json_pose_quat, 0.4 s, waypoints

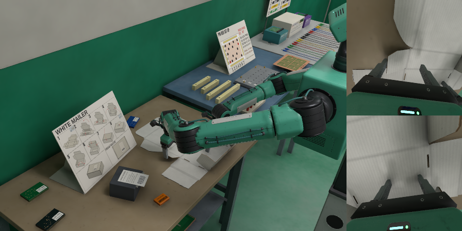R 535 -53 16, 8 0 -100, 2 -100 0, 75. L 648 144 47, 1 -24 -97, 1 -97 24, 91. Base. Camera -146 1413 1152, 46 -72 -52, -81 -58 9
{"right": {"position": [0.535, -0.053, 0.016], "rotation": [0.000, -0.999, -0.008, -0.042], "gripper": 0.075}, "left": {"position": [0.648, 0.144, 0.047], "rotation": [0.119, 0.993, 0.006, 0.005], "gripper": 0.091}, "base": [0.000, 0.000, 0.000]}

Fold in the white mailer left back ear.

{"right": {"position": [0.535, -0.053, 0.010], "rotation": [0.001, -0.999, -0.010, -0.043]}, "left": {"position": [0.647, 0.108, 0.073], "rotation": [0.127, 0.992, 0.005, 0.004], "gripper": 0.090}}
